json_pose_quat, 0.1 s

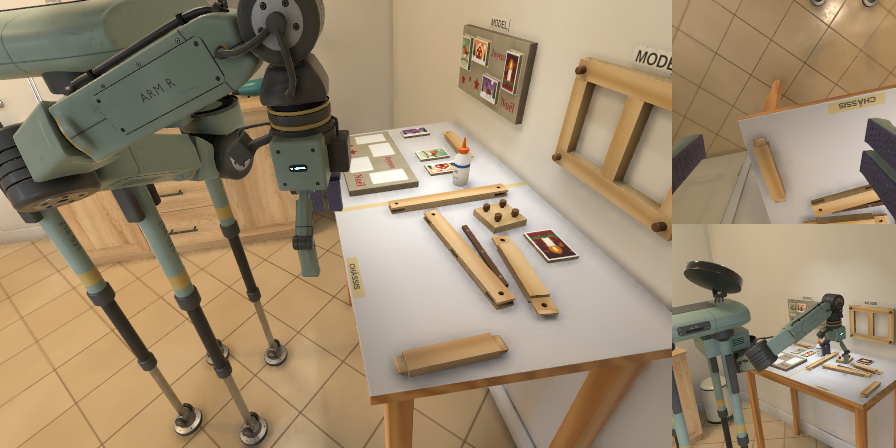R 506 -335 203, 0 0 -100, -1 100 0, 119. Base. Camera 598 -685 478, -16 80 -58, 99 12 -10
{"arm": {"position": [0.506, -0.335, 0.203], "rotation": [0.000, -0.006, 1.000, 0.000], "gripper": 0.119}, "base": [0.000, 0.000, 0.000]}

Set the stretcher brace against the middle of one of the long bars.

{"arm": {"position": [0.540, -0.339, 0.181], "rotation": [0.001, -0.028, 1.000, 0.000], "gripper": 0.080}}
